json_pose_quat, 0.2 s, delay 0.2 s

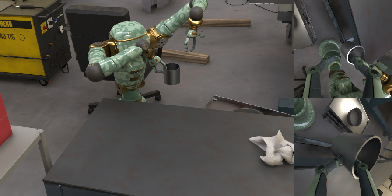R 327 45 1002, 18 50 -85, 29 80 53, 0, tips 0 -3 95, 0 4 97. L 361 170 1096, 9 -32 -94, 27 -91 33, 28, tips 0 19 96, 0 -19 96. Camera 1826 -772 1898, -77 37 -52, 47 88 -7
{"right": {"position": [0.327, 0.045, 1.002], "rotation": [0.049, 0.168, 0.946, 0.272], "gripper": 0.000, "thumb": [0.000, -0.003, 0.095], "index": [0.000, 0.004, 0.097]}, "left": {"position": [0.361, 0.170, 1.096], "rotation": [0.166, 0.976, 0.140, 0.024], "gripper": 0.028, "thumb": [0.000, 0.019, 0.096], "index": [0.000, -0.019, 0.096]}}

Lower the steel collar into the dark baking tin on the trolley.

{"right": {"position": [0.327, 0.045, 1.003], "rotation": [0.050, 0.168, 0.946, 0.274], "thumb": [0.000, 0.020, 0.076], "index": [0.000, -0.032, 0.051]}, "left": {"position": [0.352, 0.135, 1.082], "rotation": [0.160, 0.987, -0.009, -0.002]}}
